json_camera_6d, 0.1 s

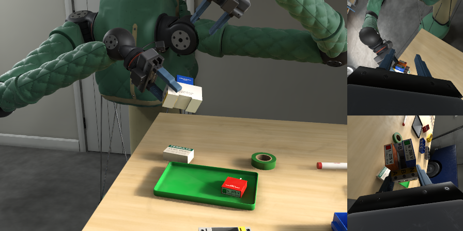R -3 -53 932, 69 68 -24, 30 -58 -76, 54. L 82 -246 976, -58 58 57, 81 38 43, 54. Camera 449, 0 -94 -35
{"right": {"position": [-0.003, -0.053, 0.932], "rotation": [0.655, -0.457, 0.602, 0.297, -0.576, -0.761], "gripper": 0.054}, "left": {"position": [0.082, -0.246, 0.976], "rotation": [-0.034, -0.715, 0.698, 0.815, 0.385, 0.434], "gripper": 0.054}}

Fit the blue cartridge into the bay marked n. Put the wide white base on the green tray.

{"right": {"position": [0.001, -0.031, 0.908], "rotation": [0.717, -0.569, 0.403, 0.160, -0.429, -0.889], "gripper": 0.044}, "left": {"position": [0.081, -0.246, 0.976], "rotation": [-0.034, -0.715, 0.698, 0.815, 0.384, 0.434], "gripper": 0.054}}
